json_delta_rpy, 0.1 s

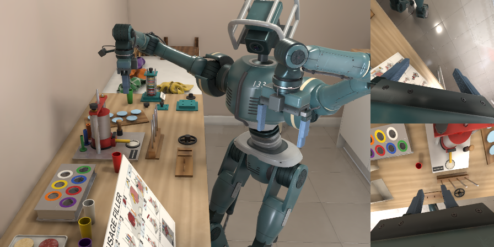R 411 -336 329, 0 -1 -100, -64 -76 0, 43. L 400 338 389, 0 0 -100, 0 100 0, 110. Base. Camera 1158 797 826, -61 -66 -43, -73 68 1

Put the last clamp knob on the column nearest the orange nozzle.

{"right": {"position": {"x": 0.2, "y": -4.9, "z": -1.1}, "rotation": {"roll": 0.0, "pitch": 0.0, "yaw": 1.6}}}
